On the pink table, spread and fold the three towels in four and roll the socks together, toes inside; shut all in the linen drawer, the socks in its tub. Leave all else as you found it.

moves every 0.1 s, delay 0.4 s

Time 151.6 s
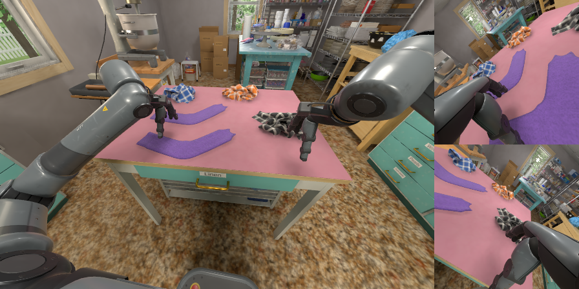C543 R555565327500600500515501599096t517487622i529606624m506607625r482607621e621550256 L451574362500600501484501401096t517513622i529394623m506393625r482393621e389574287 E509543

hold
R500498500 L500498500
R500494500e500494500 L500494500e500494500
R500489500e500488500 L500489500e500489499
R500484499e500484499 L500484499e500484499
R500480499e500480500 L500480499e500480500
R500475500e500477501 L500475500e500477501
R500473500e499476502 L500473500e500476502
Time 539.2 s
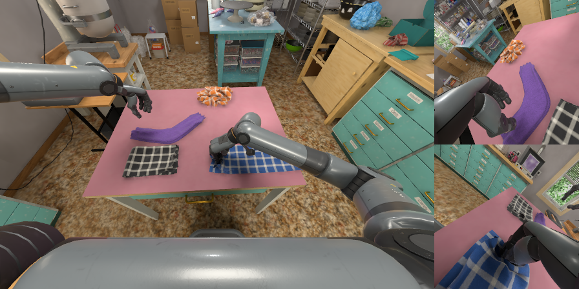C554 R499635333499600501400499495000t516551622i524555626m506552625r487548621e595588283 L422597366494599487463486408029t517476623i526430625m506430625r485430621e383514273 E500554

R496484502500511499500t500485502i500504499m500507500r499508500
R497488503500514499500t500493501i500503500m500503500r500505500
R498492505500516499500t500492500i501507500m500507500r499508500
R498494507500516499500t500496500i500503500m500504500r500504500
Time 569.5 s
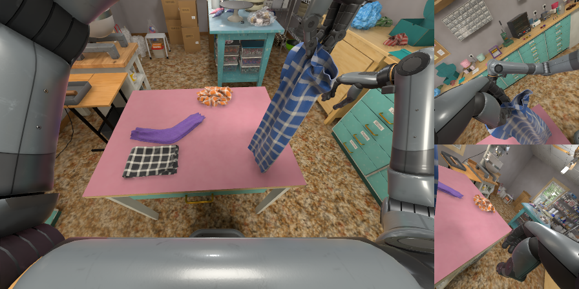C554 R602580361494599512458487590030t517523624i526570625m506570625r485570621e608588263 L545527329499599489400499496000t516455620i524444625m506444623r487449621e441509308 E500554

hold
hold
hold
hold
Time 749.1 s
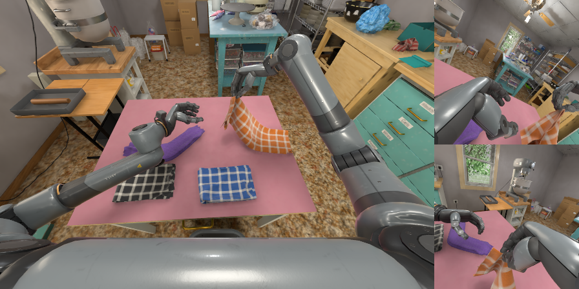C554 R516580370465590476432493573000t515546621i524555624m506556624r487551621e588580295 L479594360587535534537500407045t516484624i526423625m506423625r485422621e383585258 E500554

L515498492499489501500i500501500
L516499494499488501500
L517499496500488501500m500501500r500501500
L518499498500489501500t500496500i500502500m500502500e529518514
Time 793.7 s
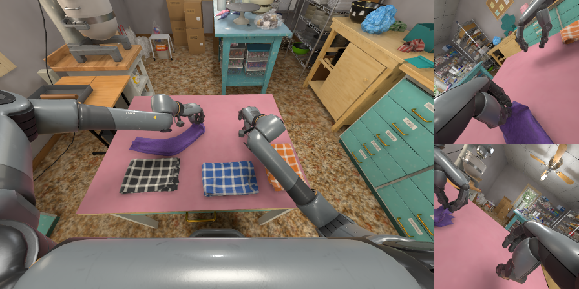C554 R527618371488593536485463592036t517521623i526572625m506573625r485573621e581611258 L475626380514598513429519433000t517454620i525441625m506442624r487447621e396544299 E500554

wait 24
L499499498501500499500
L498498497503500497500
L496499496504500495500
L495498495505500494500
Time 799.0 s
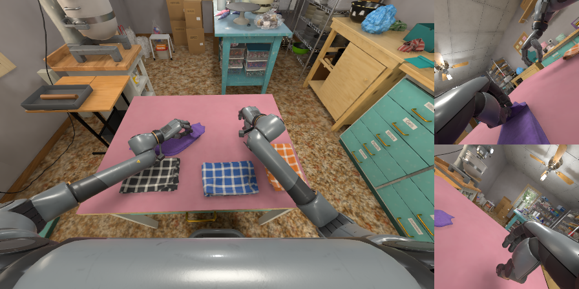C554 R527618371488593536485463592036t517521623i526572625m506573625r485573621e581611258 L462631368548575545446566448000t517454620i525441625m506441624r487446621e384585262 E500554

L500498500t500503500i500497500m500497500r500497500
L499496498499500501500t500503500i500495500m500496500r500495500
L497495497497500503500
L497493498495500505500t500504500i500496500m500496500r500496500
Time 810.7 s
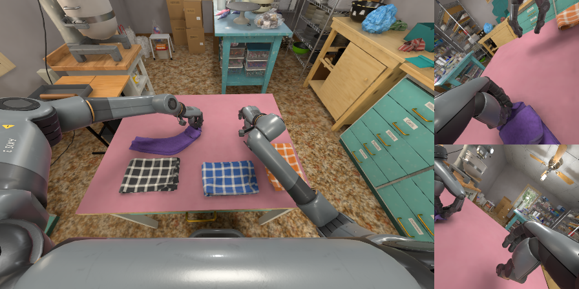C554 R527617371488593536485463592036t517521623i526572625m506573625r485573621e581611258 L472631380504600505428506431000t517453620i525441625m506444624r487448621e399549301 E500554

L495495493506500493500
L495497493506500493500
L494498493507500492500
L493500493507500492500
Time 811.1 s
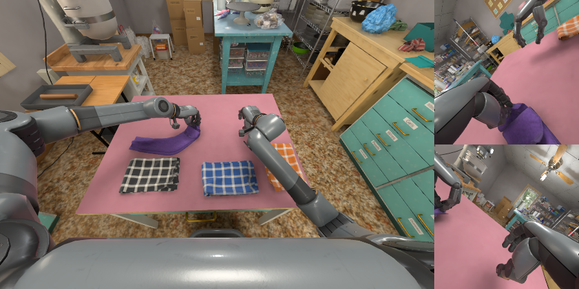C554 R527617371488593536485463592036t517521623i526572625m506573625r485573621e581611258 L470627377515598515429521433000t517453619i525441625m506444624r487449621e391554294 E500554

L493501492507500492500
L494501492507500492500
L494501492507500492500
L493502492507500492500
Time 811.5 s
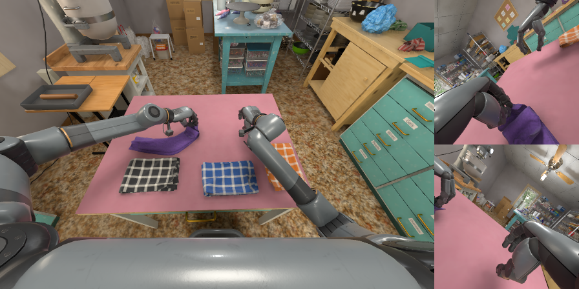C554 R527617371488593536485463592036t517521623i526572625m506573625r485573621e581611258 L467625375526594524432535436000t517453619i525441625m506444624r487449621e385564284 E500554

L492502491507500493500
L492503491507500493500
L491505491507500492500
L492507491506500493500
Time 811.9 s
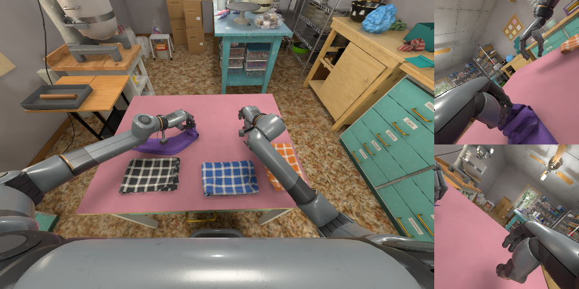C554 R527617371488593536485463592036t517521623i526572625m506573625r485573621e581611258 L464625372536587534437550441000t517453619i525441625m506444624r487449621e384579270 E500554

L493508492505500495500
L495507494503500496500
L497505496502500497500
L498502498
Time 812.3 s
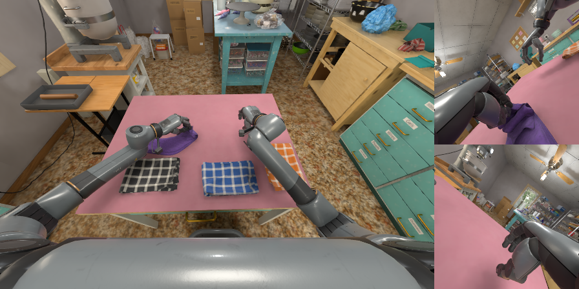C554 R527617371488593536485463592036t517521623i526572625m506573625r485573621e581611259 L460627368545579542442562446000t517452619i525441625m506444624r487449621e389593258 E500554

hold
hold
hold
hold
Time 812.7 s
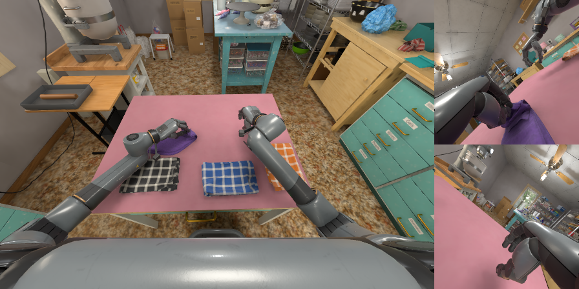C554 R527617371488593536485463592036t517521623i526572625m506573625r485573621e581611258 L458629366548575545445566449000t516452619i525441625m506444624r487449621e392598253 E500554

L501500500
L502500500
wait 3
L499500499
L497500497500500501500
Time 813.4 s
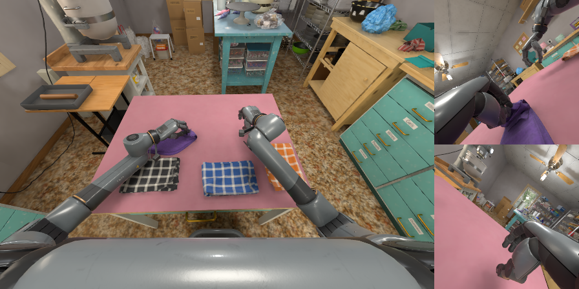C554 R527617371488593536485463592036t517521623i526572625m506573625r485573621e581611258 L459629366548575545445566449000t516452619i525441625m506444624r487449621e392598253 E500554

L495500496499500501500
L494500494498500502500
L493501493497500503500
L493502493496500504500
L494503493495500505500
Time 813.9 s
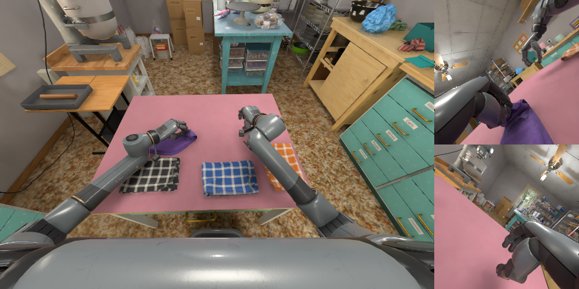C554 R527617371488593536485463592036t517521623i526572625m506573625r485573621e581611258 L458629365547576545444565448000t516452619i525441625m506444624r487449621e391597252 E500554

L495504494495500506500
L496504495495500505500
L497503497495500504500
L497503498496500504500
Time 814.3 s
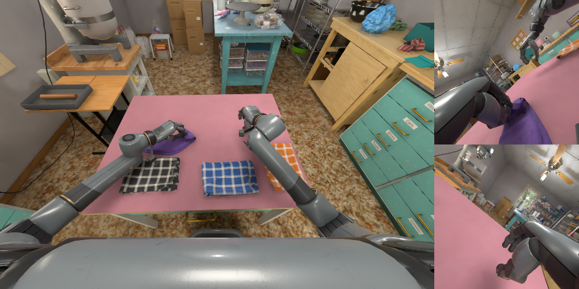C554 R527617371488593536485463592036t517521623i526572625m506573625r485573621e581611258 L455630362542581540441558445000t516452619i525441625m506444624r487449621e385591252 E500554

L498502499498500503500
hold
hold
L500499500t504479489
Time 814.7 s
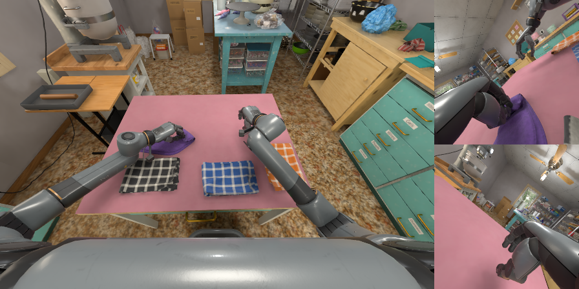C554 R527617371488593536485463592036t517521623i526572625m506573625r485573621e581611258 L453632360536587534437550441000t516452619i525441625m506444624r487449621e381583255 E500554

L501498500t503487494i499517493m500505498r500498500
L501498500t501502501i499507497m500500499r499494500
L501498501t500512504i500500499m500497501r499492500
L501498501t500517504i500496499m500493501r499492500
L501498501t501515503i500497500m500496501
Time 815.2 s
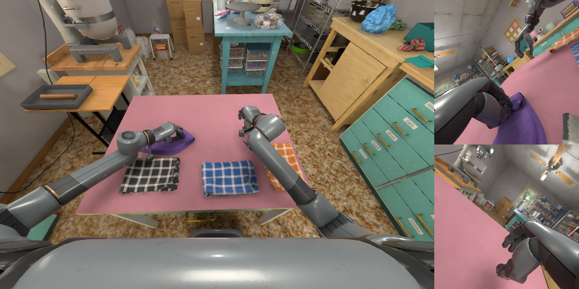C554 R527617371488593536485463592036t517521623i526572625m506573625r485573621e581611258 L453632360536587534436549441000t516452619i525441625m506444624r487449621e380582256 E500554

L501498501t500510501i501494500m500494500r499493500
L501497500499500500500t500503500i500498500m500498500r500497500
L500496499498500502500t500503500i500496500m500496500r500496500
L498496499497500503500
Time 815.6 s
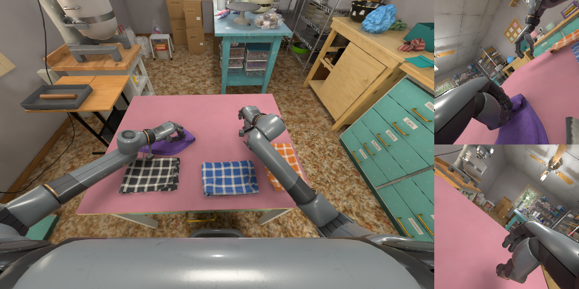C554 R527617371488593536485463592036t517521623i526572625m506573625r485573621e581611258 L453631360536587534436549441009t517465623i525440624m506439625r486440621e380582256 E500554

L497495498496500505500t500503500i500496500m500496500r500496500
L498493498494500506500m500498500
L501491501493500507500t500503500i500497500m500498500r500497500
L504490504492500508500m500498500r500497500
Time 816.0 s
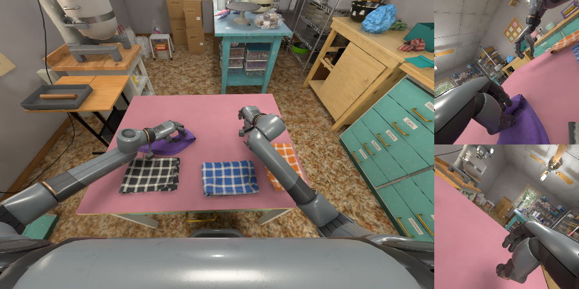C554 R527617371488593536485463592036t517521623i526572625m506573625r485573621e581611258 L453630360534588532436547440020t517472624i525435624m506435625r486435621e379577258 E500554

L507489506492500509500t500502500i500498500m500498500
L508490508492500509500t500502500i500498500m500497500r500498500
L508492509492500508500t500502500m500498500
L509494508492500508500t500502500r500499500e512482524
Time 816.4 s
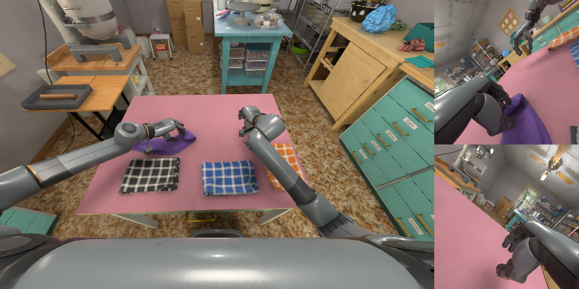C554 R527617371488593536485463592036t517521623i526572625m506573625r485573621e581611259 L453627360525594524432535436026t517475624i525431624m506432625r485431621e376561268 E500554

L508496508492500509500i500499500r500499500e514486524
L507498508492500509500i500499500m500499500r500499500
L507499507492500508500t500501500
L507500506492500508500t500501500i500499500m500499500r500499500
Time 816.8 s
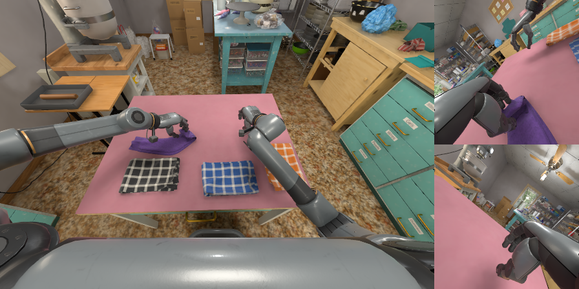C554 R527617371488593536485463592036t517521623i526572625m506573625r485573621e581611258 L456623363513598512428518433031t517477623i526429624m506429625r485429621e380548281 E500554

L507501506492500509500
L506502506493500509500t500501500i500499500m500499500r500499500
L506503505493500507500t500501500
L505504504494500506500
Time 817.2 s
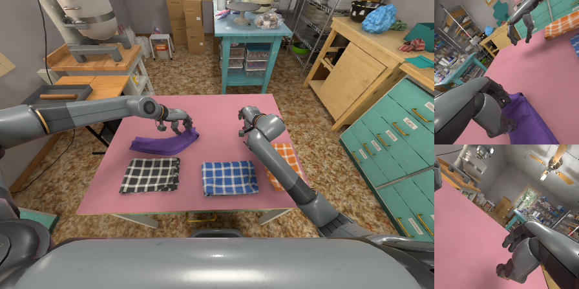C554 R527617371488593536485463592036t517521623i526572625m506573625r485573621e581611258 L459623366500600500427500431033t517478623i526428624m506428625r485428621e387545290 E500554

L504503503496500505500
L502502502497500504500
L501501501
hold
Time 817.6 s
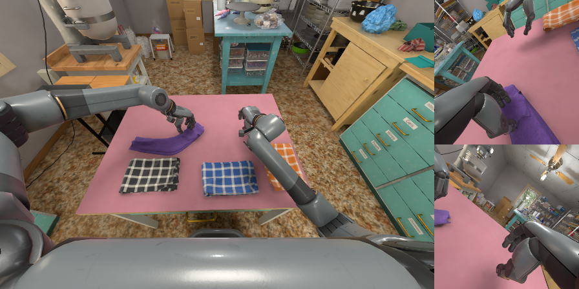C554 R527617371488593536485463592036t517521623i526572625m506573625r485573621e581611258 L461625368488599489428484432035t517479623i526427624m506427625r485427621e394544298 E500554

hold
hold
hold
R497501498501498500500t500501500m500499500r500499500 L501499501501500499500
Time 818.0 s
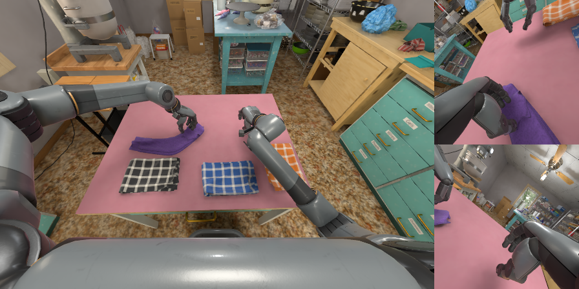C554 R527617371488593536485463592036t517521623i526572625m506573625r485573621e581611258 L462625368484598485429478433035t517479623i526427625m506427625r485427621e397544300 E500554

R492501495501496499500t500502500i500498500m500497500r500497500 L503498503
R487502492501494499500t501505500i500497500m500498500 L504498504502500498500
R483502491502492500500t500501500i500499500m500498500 L505498506503500497500
R479503489503490500500t500501500i500499500r500497500 L506499507503500497500
R477503487503489500500t501509498i500495499m500496499r500495500 L507499508503500496500
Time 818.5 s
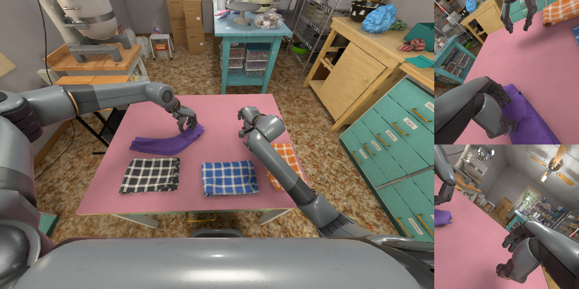C554 R526618370488592536482462591034t517522623i526572625m506572625r485572621e581611258 L463625369484598486429479433035t517479623i526427625m506427625r485427621e397544300 E500554

R477504487503489500500t500501500i500498500m500498500r500497500 L508499509503500496500
R476504487503489500500t500502500i500496500m500495500r500495500 L508500509503500497500
R476503487503490501500t499501501m500496500 L508501509503500497500
R477503487503490501500i500496500m500495500r500495500 L508501509503500497500
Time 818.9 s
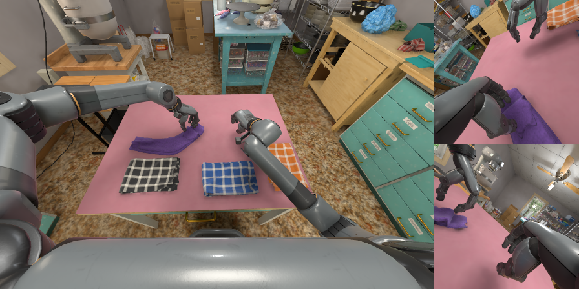C554 R517619365483591538469459586027t517526623i526569624m506569625r486568621e582611256 L465625372490599490428486432035t517479623i526427625m506427625r485427621e397545300 E500554

R476503487502490501500t500503500i500496500m500495500 L508502509503500497500
R476503488502491501500t500504500i500496500m500495500r500496500 L508503509503500498500
R478503489503492501500t500504500i500496500 L507505508502500498500
R481503490502493501500i500496500m500497500r500498500 L506504507502500498500
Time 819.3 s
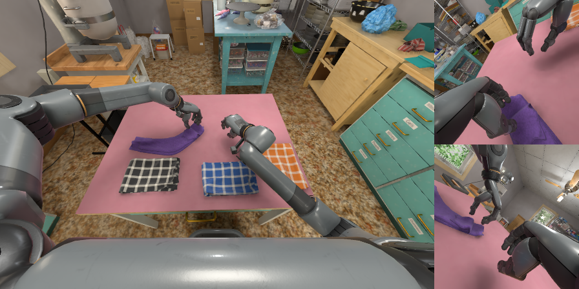C554 R506620360477589539456455578020t517529623i525565624m506564624r486563621e583611255 L469625377494600494428492431035t517479623i526427625m506427625r485427621e399548301 E500554

R486502493501495501500t500504500 L505503505
R491501495501497501500t501507498i500497499m500498499 L504502504501500499500
R496500497501498501500t500501500i500499500m500499500
Rt500503499i500498499m500499499
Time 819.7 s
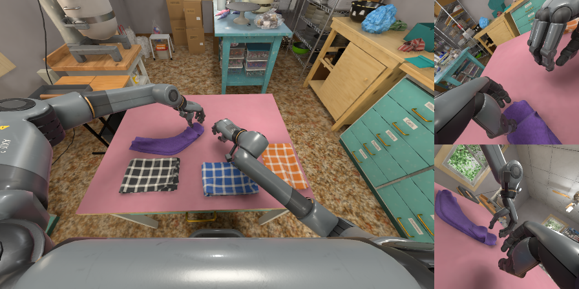C554 R496622355471587539448451570010t517533623i525560624m506559624r486559621e582611255 L472627380497600498427497431035t517479623i526427625m506427625r485427621e402551303 E500554

R500500500t501509497i500494498m500497499
Rt500499500i500501500m500500501
Rt500503499i500499500m500499500 L500501500
Rt501507498i500496499m500498499 L500503500
